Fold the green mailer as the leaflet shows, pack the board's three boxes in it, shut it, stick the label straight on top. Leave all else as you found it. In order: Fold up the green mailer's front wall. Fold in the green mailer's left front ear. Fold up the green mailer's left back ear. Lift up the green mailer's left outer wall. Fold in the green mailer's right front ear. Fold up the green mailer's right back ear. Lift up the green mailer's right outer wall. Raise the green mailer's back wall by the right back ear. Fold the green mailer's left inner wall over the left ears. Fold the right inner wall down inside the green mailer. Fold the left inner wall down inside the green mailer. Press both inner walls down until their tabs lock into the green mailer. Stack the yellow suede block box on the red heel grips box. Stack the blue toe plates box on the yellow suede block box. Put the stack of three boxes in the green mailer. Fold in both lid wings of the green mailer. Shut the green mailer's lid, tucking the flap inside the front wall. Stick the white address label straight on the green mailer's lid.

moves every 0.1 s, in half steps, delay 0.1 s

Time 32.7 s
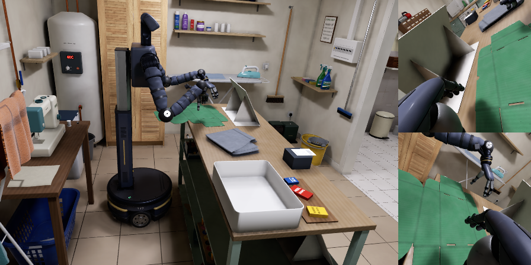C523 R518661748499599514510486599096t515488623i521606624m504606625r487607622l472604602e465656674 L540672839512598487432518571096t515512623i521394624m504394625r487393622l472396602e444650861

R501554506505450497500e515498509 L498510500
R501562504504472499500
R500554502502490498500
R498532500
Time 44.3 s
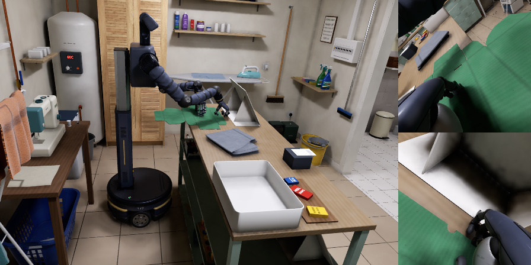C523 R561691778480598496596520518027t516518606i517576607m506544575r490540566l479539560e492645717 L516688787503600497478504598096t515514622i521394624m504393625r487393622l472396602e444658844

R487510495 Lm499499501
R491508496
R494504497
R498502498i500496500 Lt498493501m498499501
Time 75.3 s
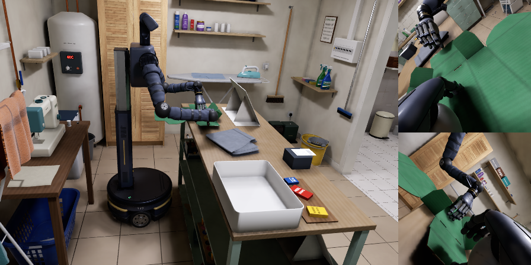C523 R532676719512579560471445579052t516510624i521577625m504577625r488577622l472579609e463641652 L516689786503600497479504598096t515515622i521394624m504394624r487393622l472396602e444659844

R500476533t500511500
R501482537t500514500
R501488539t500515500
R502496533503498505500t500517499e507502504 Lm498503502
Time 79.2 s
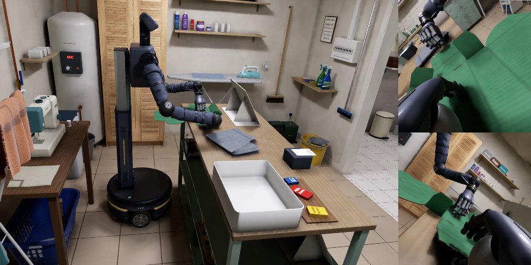C523 R531682712490582557486443581045t515517625i521577625m504577625r488577622l472579609e469640654 L516688787503600497479504598096t515515622i521394624m504393625r487393622l472396602e444659844

R500508531502500500500
R499504549506500501500t500499500
R496502560507500504500t500498500e497514514
R495500568511500504500e498516518
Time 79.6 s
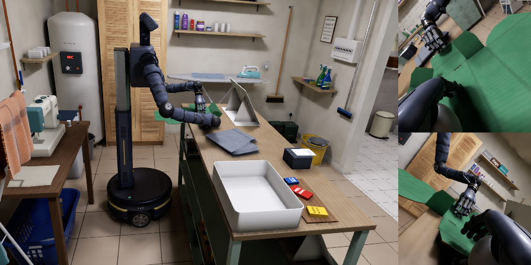C523 R530684718491581558486441579044t515518625i521577625m504577625r488577622l472579609e469643657 L516688787503600497479504598096t515515622i521394624m504394625r487393622l472396602e444659844

R495502566512500502500
R497504556508500502500
R499504545506500501500t500500499
R501502539
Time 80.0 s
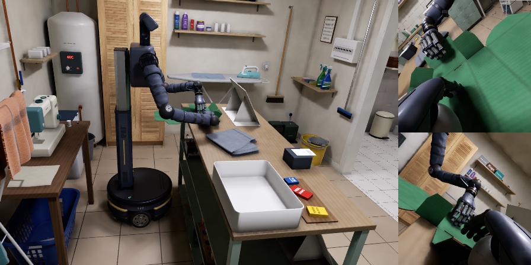C523 R528683732489576564486435575047t515514625i521577625m504577625r488577622l472579609e468646661 L516688787503600497479504598096t515515622i521394624m504394625r487393622l472396602e444659844

R499496535498500502500t500503500
R503482527488500500500t500503500
R502472523482500498500t500504500
R504468523480502496500 Lm498503503
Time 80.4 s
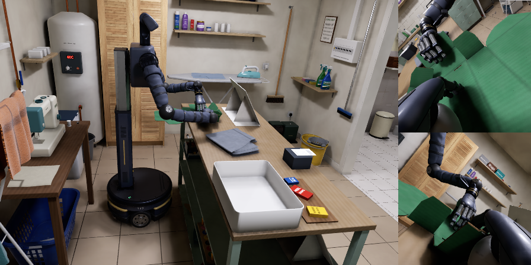C523 R526681738489578562486437577048t515514624i521577625m504577625r488577622l472579609e468647662 L516688787503600497479504598096t515515622i521394624m504394625r487393622l472396602e444659844

R503468527476500497500t500505500
R501470537472500497500
R500474541472500497500t500505500 Lt499493501
R500484541476500495500 Lm498503502
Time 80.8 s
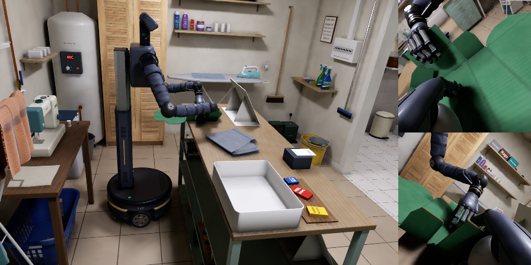C523 R525675744492588547485453587047t515515624i521577625m504577625r488577622l472579609e472642659 L516688787503600496479504598096t515515622i521394624m504394626r487393622l472396602e444659844

R502492531482500497500t500505500
R504500519490500498500 Lt500492502m498504501
R508502500500500502500
R511500474511500504500e487494483
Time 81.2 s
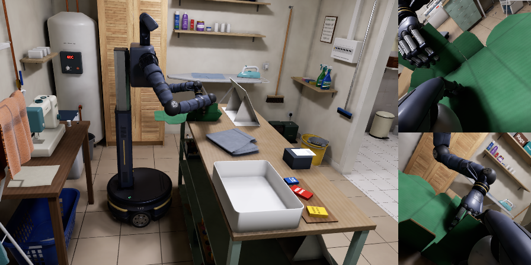C523 R524672750495594534483465592046t515516625i521577625m504577625r488577622l472579609e477640660 L516688787503600496479504598096t515515622i521394624m504393626r487393622l472396602e444659844

R515486444520500504500t500505499
R516462420518500503500 Lm498503502
R515438413509500504500
R517420422500500502500t500501500 Lt500492502
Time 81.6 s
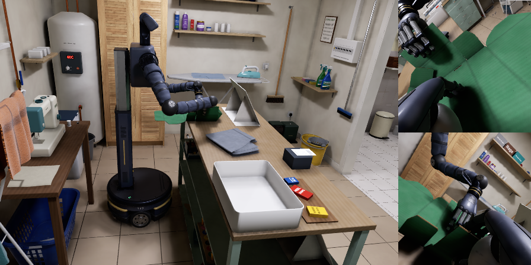C523 R526667739493589544484455588042t515520624i521577625m504577625r488577622l472579609e472637654 L516688787503600497479504598096t515515621i521394624m504394625r487393622l472396602e444659844

R527424465485502503500t500498500
R543448539468502506500t500497500
R550472587462502505500t500497500
R543486582467502502500t500498500
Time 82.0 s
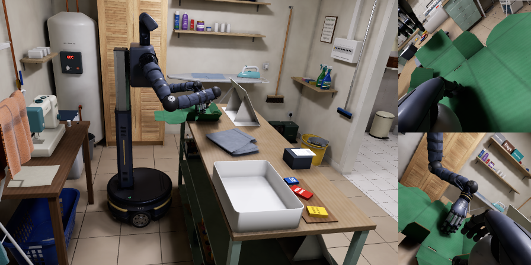C523 R530652732491593535486464592043t515519624i521577625m504577625r488577622l472579609e478629651 L516688786503600497479504598096t514515622i521394624m503394625r487393622l472396602e444659844

R529494551479502502500 Lm499502502
R516500522
Lt499493501
hold
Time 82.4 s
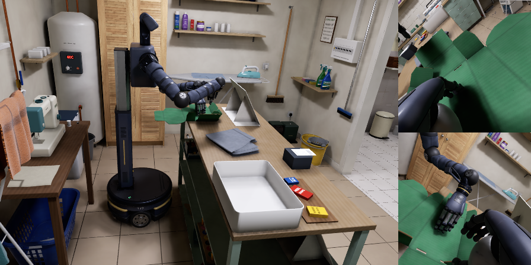C523 R535649743491598519487480597045t515517624i521577625m504577625r488577622l472579609e490627661 L516688787503600497479504598096t515514622i521394624m504393625r487393622l472396602e444659844

hold
Lt500492502m498503502
hold
R508506500
hold
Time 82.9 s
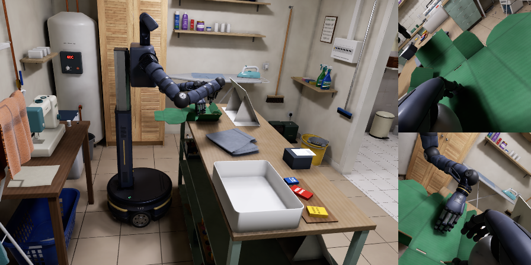C523 R535650743491598520487479597045t515517624i521577625m504577625r488577622l472579609e490627661 L516688787503600497479504598096t515515621i521394624m504393625r487393622l472396602e444659844

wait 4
Lt500492502
Lm498503501
Lt499493502
hold
Lm498503502
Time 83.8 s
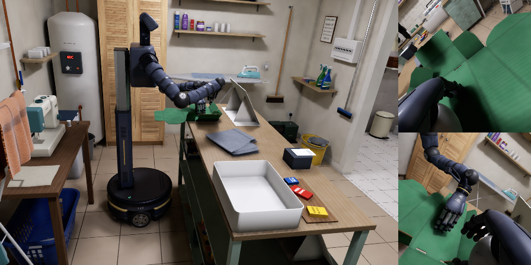C523 R535650743491598520487479597045t515517624i521577625m504577625r488577622l472579609e490628661 L516688786503600497479504598096t515515622i521394624m504394625r487393622l472396602e444659844

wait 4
Lt500492502m498502503
hold
hold
Lt500493501
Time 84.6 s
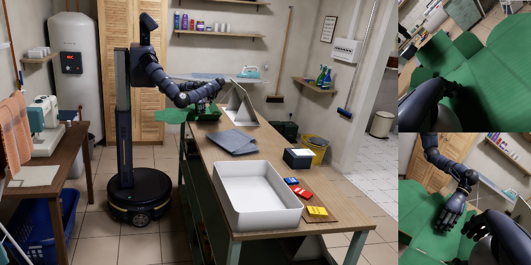C523 R535650743491598520487479597045t515517624i521577625m504577625r488577622l472579609e490628661 L516688787503600496479504598096t515515622i521394624m504394625r487393622l472396602e444659844

Lm499502502
hold
Lt500492502
hold
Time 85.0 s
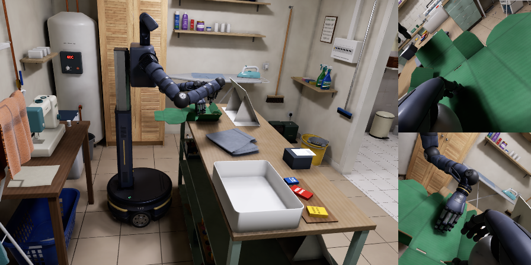C523 R535650743491598520487479597045t515517624i521577625m504577625r488577622l472579609e490628661 L516688787503600496479504598096t515515621i521394624m504393626r487393622l472396602e444659844

Lm498503501
Lt500492502
hold
hold
Lt500492502
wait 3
Rt500499500m500501500r500501500l500501500 L499542506
Rt500490500i500509500m500509500r500509500l500509500 L499524506t500493502
Rt500482500i500517500m500517500r500516500l500514499 L499500506
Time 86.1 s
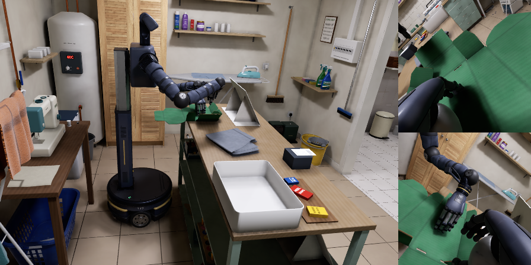C523 R535650743491598520487479597045t515517624i521577625m504577625r488577622l472580609e490628661 L516688787503600497479504598096t515515622i521394624m504393625r487393622l472396602e444659844

Rt501480501i500523500m500523500r500520500l500517495 L501462504t501494501
Rt500481499i500517499m500520500r500520499l500513495 L502420500
Rt500487498l500510495 L498394500t501502500m501499499
Ri500504499r500507499l500506497 L499396504500496500500m502498499
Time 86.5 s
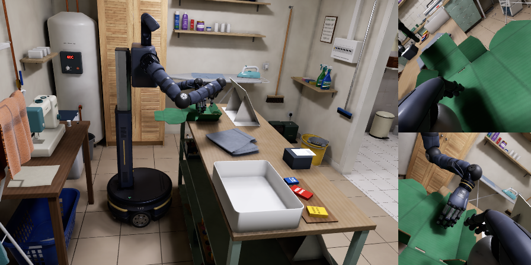C523 R537650743490598520488479597092t515494625i521602625m504601626r488600622l472599605e490628661 L516680787501600497478503598096t515508623i521394624m502396627r487393622l472396602e446657845

L516418523501478504500t500503500e528482503
R501504504 L532442545505456507500t500502500e520486504
R500508518496500501500 L540474557506444509500
R499512536494500501500 L541496563506440509500
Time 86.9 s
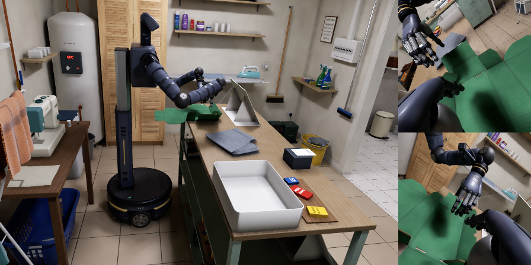C523 R536650743490598520488479597096t515488623i521604625m504606626r488607621l472604602e490628661 L519662792499600498462501593096t515512623i521394624m504394626r487393622l472396602e453653847

R498520561489500502500 L542508565506438509500
R498530583485498503500 L542510565507438507500
R500536596483498505500 L544512566507438507500
R499546598483500505500 L544510566506438509500
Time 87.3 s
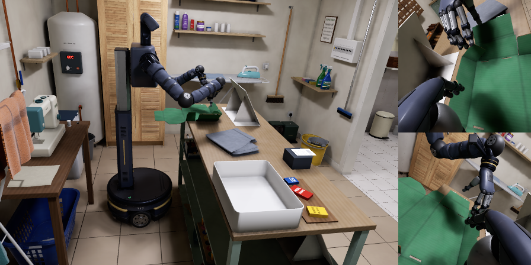C523 R536654755488599512487487598096t515487623i521604625m504606626r488607621l472605602e496629671 L528662806492600501425493566096t515512623i521394624m504394626r487393622l472396602e453652849

R499568577487500502500e523510570 L543510563506438509500
R500588551492500500500 L543508561509438508500
R500598522496500499500 L541508561509440508500
R499598506 L537508558507444507500
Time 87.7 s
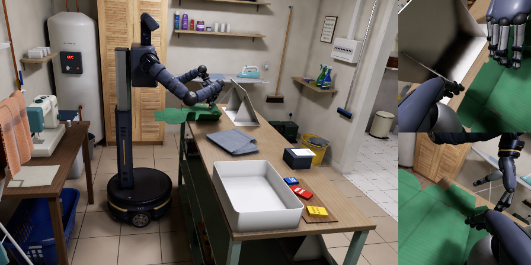C523 R536668772486599501487497599096t515487623i521604625m504606626r488607621l472605602e501632686 L537664820484599500404485524096t515512623i521394624m504394626r487393622l472396602e456650848

R498582498 L532506547505456507500
R498562500 L522504531505470505500
R500546500 L511502516504484503500
R500538500
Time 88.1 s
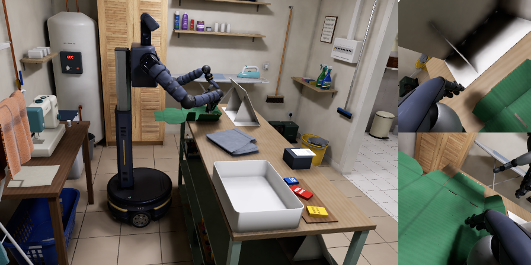C523 R536686773486599501487497599096t515487623i521604625m504606626r488607621l472605602e497638690 L544665831479598497403479491096t515512623i521394624m504394626r487393622l472396602e460647847

R498538498
R498548498t500501500
R499550494m498503501 L504506501500500500500
Rt499505501 L508506502
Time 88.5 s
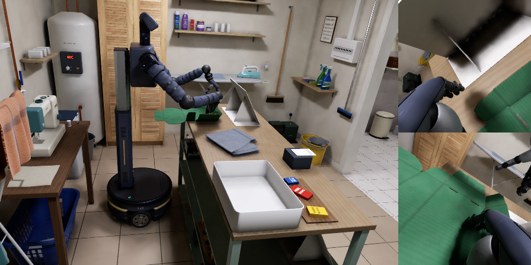C523 R536688774488599504487495599096t516484622i521604625m506603624r488607621l472605602e496639691 L543664831480598497403479488096t515512623i521394624m504394626r487393622l472396602e461647847

Rt499506502m497506501
Rt498507503m496506502
Rt498508503m496507502
Rm495507502
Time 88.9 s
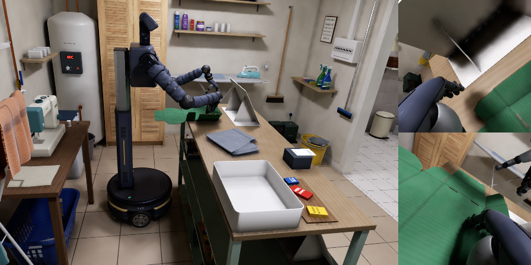C523 R536688774488599503487495599096t516484622i521604625m506603624r488607621l472605602e496639691 L543665831480598498403480488096t515512623i521394624m504394626r487393622l472396602e460647847

Rt498508503m495507502 L510506502
Rm494508501 L513508505
Rt497508502m494508501 L515510505
L513508505
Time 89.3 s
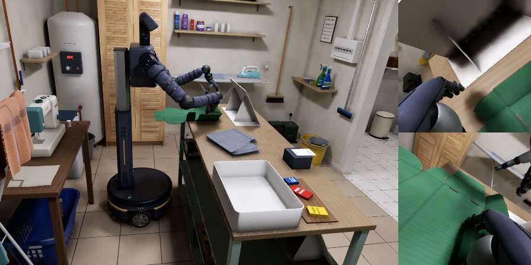C523 R536688773488599504487494599096t516486622i521604625m506605625r488607621l472605602e496639691 L544665831480598498403480488096t515512623i521394624m504394626r487393622l472396602e461647847

Rt497508503m494508501
Rm493508501
hold
Rm494506500 L512512502t500494501i500504501m500505499r500505500l500503502
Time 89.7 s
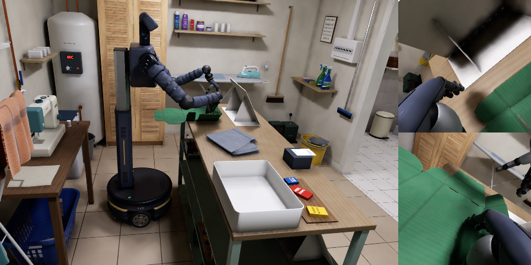C523 R536688773488599504487494599096t516486623i521604625m504607626r488607621l472605602e496639690 L544665831480598498403480488096t515512623i521394624m504394626r487393622l472396602e461647847

R499550496 L522530504499496504500t500487501i500512501m500512499r500512500l500509505
Rt497510503m497502501 L526548505499492506500t500486501i500514501m500512500r500512500
Rt497511503m498499501 L518558503499492506500t500489501i500511500m500513501r500512500l501509504
Rt496512503m499497501 L502562500i500511500m500513501r500512500l501510503
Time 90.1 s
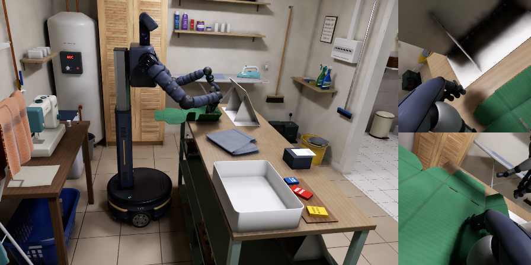C523 R536689774489599503487495599096t516485622i521604625m501613625r488607621l472605602e496639691 L546670831478598496404478485082t515502624i521406626m504405625r488404622l472403606e462647845

Rm499495501 L484558499500498502500i500511500m500512500r500512500l500511502
Rt495514503m500493502 L466552497t500498498i500511500m500510500r500511500l500512501
Rm500492503 L444534493500500498500t500493499i500505500r500505500l500504500
Rt495516504m501491503 L429518486501500496500t500490500i500503500r500504500l500503500
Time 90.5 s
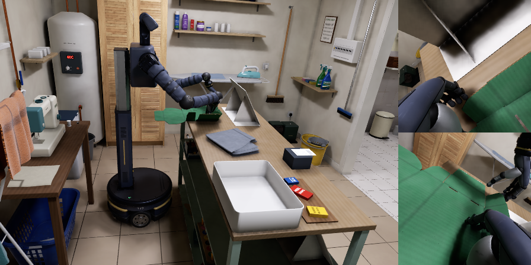C523 R536689774489599503487496599096t516484622i521604625m501614624r488607621l472605602e496639691 L542681831477597496404476483060t515495625i521420626m504420626r488419622l472417609e456652845

Rt495517504m501489503 L426506473502500488500t500501500i500502500r500504500l500504500
Rt495518504m502488503 L430500460503502482500t500494500i500507499m500503499r500507500l500507500
Rt495519505m502487504 L441498446504506480500t501484498i500512498m500506498
Rm503485504 L459498439502512480500t501475496i500514497m500507498
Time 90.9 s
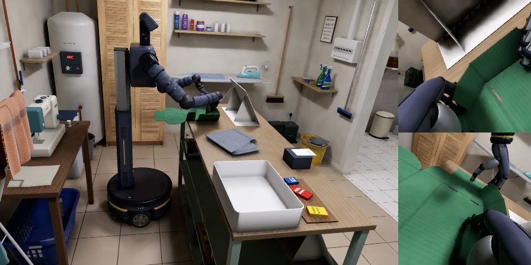C523 R536689774489599503488496599096t516483621i521604625m502613623r488607621l473605602e496639691 L526682825486599498402486483051t515489625i521424625m504423626r488425622l472423609e438660846

Rt494520505m503484504l498500500 L486498434502518480500t499500500i500495501m500498501r500495500l500496500
Rt494521504m503482504 L513498435502524478500i500488502r500495500l500495500
Rt494521504m503481504l498500500 L534504439501528476500i500486502
Rm503480504 L549508448499530475500
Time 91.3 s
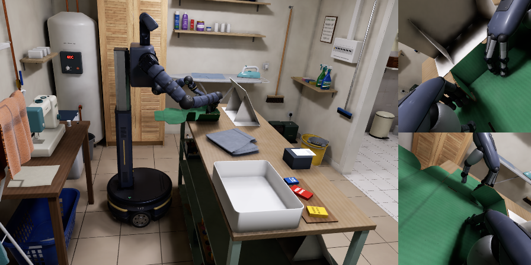C523 R536689774489599503488496599096t516484622i521604625m502613624r488607621l473604603e496639691 L521681812503600500400503495038t515479624i521425625m504425625r488424622l472422609e429663844

Rt493523505m503478504 L552514463498528477500i501496500
Rt493524505m503477504l500502499 L549514477498524481500i501498500
Rt493525505m503476504 L538512491498516491500i501499500
Rm503475504 L525502499498512500500i500501500
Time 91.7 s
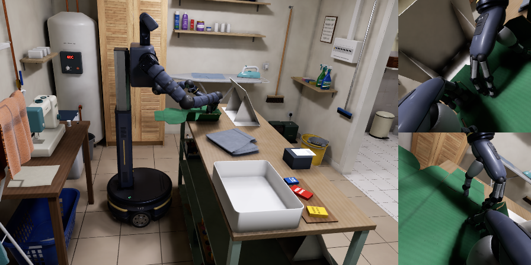C523 R536689774489599503488496599096t516484622i521604625m503613624r488607621l472603603e496639691 L530682803520598498403520516046t515483624i521419626m504424626r488423622l472421609e430663845

Rt492526505m503473504 L503474505501510506500
Rt492527505m502473504 L487446512502510511500i500503500
Rt492527505m501473503 L482424519502514511500i500503500
Rt492527505m501474503 L481424523501518506500
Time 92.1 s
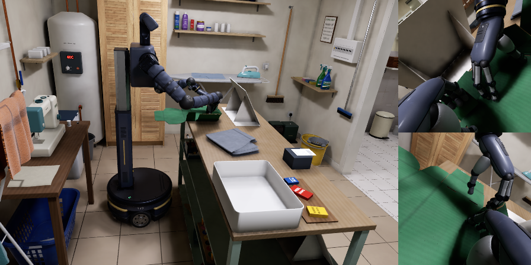C523 R536688774489599504489495599096t516485622i521604625m505609625r488607621l472604602e496639691 L531676803517598496404517524045t515483624i521421626m504424626r488423622l472421609e434660849

Rt492528505 L482450527498522500500
L480476529493528495500
L469486535490540488500
Rt491527504m499482503 L455486542487552483500
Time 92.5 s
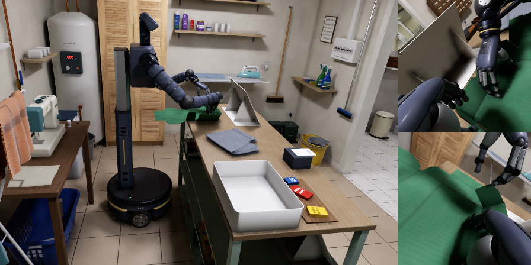C523 R536688773489599504488494599096t516487623i521604625m506602625r488607621l472604602e496639690 L525664808517598492410518539044t515483624i521423626m504424626r488423622l472421609e434655859

Rt491526504m499483503 L446494546483558482500e419450582
Rm499484503 L444506544479558482500e422452564
Rt492525504m500486503 L441520539478558486500e435466540
Rm500487503 L440532535478558488500e452488515
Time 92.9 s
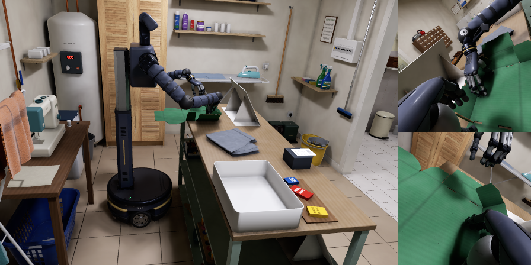C523 R536688773489599505488494599096t515488623i521604625m505601626r488607621l472604602e496639690 L512661816523594473436535569044t515483624i521423626m504424626r488423622l472421609e418645876

Rt492524504m500488503 L441542531476558489500
Rt492524503m499489503 L444544526478556489500
Rt492523503m499490503 L455536520481544492500
L471528515487532495500
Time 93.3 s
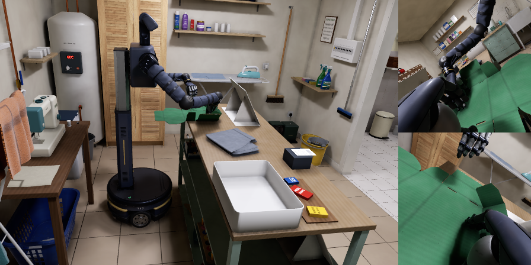C523 R536688773489599504488494599096t515488623i521604625m505602626r488607621l472604602e496639690 L498668821516585450473552581044t515483624i521423626m504424626r488423622l472421609e410644877

Rm499492503 L490518508
L504510503498506502500
Rm500493503
Rm499494502
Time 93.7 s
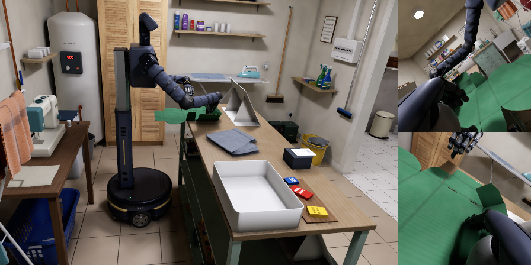C523 R536688773489599504488494599096t514488623i521604625m504602626r488607621l472604602e496639690 L492670822511582443486558580044t515483624i521423626m504424626r488423622l472421609e411645875

Rm499495502
Rm499496502
Rt493522504 L509506504
Rm499497503 L509506504502500502500
Rm499498503
Rt493521503 L507504504500500502500
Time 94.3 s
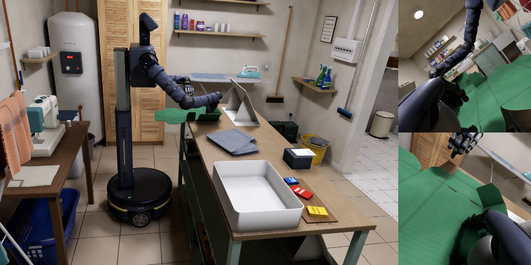C523 R536688773489599504488495599096t514489623i521604625m504603626r488607621l472604602e496639690 L492671822511582444486557581044t515483624i521423626m504424626r488423622l472421609e411645875

Rt493520503m499499502
Rt494519503m499500502 L509506504
L509518504
Rt494519503m499501502 L507538504
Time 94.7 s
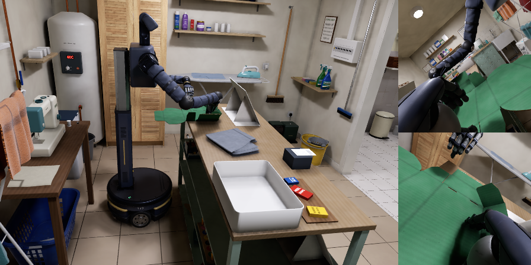C523 R536688773489599504488495599096t514490624i521604625m504603626r488607621l472604602e496639690 L492671822510582444486557581044t515483624i521423626m504424626r488423622l472421609e411645876

Rt494518503 L507550504
Rm499502501 L507554504
Rm499503501 L508552500
Rt495517503 L509548496
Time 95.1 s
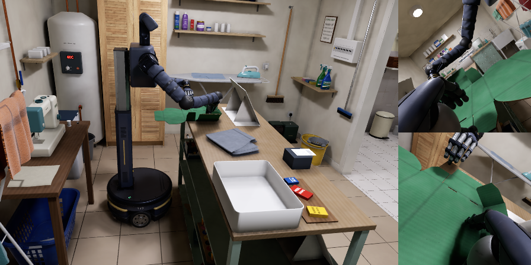C523 R536688773489599504488495599096t514490624i521604625m504603626r488607621l472604602e496639690 L492679822510582444486557581044t515483624i521423626m504424626r488423622l472421609e411648873

Rm499504501 L512534490
Rt495516503m499505501 L513518486
L511514484t500504501
Rt495515503m499506501 L512512482t500506501
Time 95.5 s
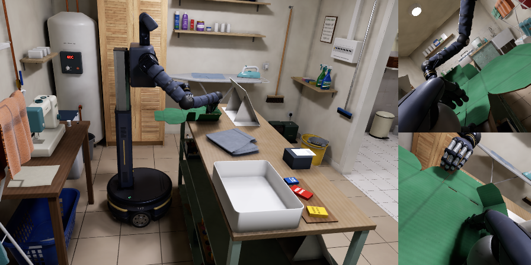C523 R536688773489599503488495599096t514490624i521604625m504603626r488607621l472604602e496639690 L493685820510582444486557581040t515479624i521423626m504424626r488423622l472421609e412650870

Rt495514502 L509508483t500506501
Rm498507500 L509504487
Rt495513502m498508500 L508496491
Rm498509500 L510486492
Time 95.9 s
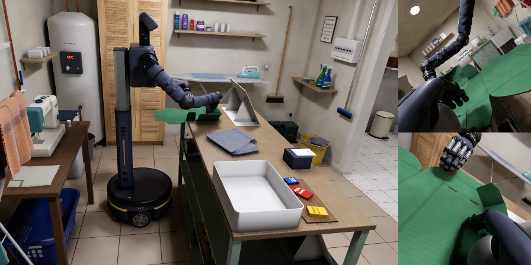C523 R536688773489599504488495599096t514489623i521604625m504603626r488607621l472604602e496639690 L493684818510583445486556581047t515486624i521423626m504424626r488423622l472421609e412650870

Rt496513502 L510476492t500498500
Rm499510500 L510468490t500494500
L511466486t500492500
Rt496512503m498511500 L512468480t501489500
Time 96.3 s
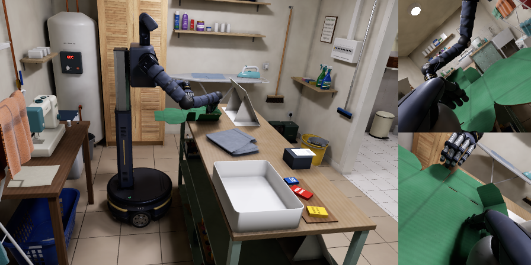C523 R536688773489599503488495599096t514489623i521604625m504603625r488607621l472604602e496639690 L493679816510582444486557581053t515492625i521423626m504424626r488423622l472421609e412650871

Rm498512500 L513472476t501487499e505496505
L514478472t501485499e508498502
Rt497511502m498513499 L511484488t501484499
L506492513496500501500t501483499
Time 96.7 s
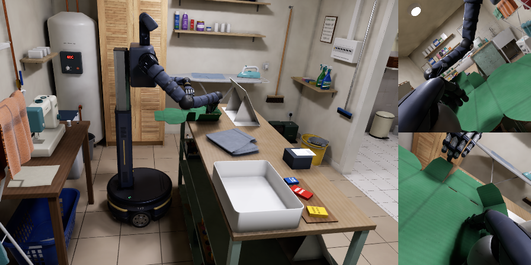C523 R536688773489599504488495599096t514490623i521604625m504604625r488607621l472604602e496639690 L494671813510583445486556582053t515491625i521423626m504424626r488423622l472421609e413648873

L503514537t501487499
Rm499503500 L500538551t500501500
Rm499499501 L500538541t500507501
Rm500496502 L504522519t500508501
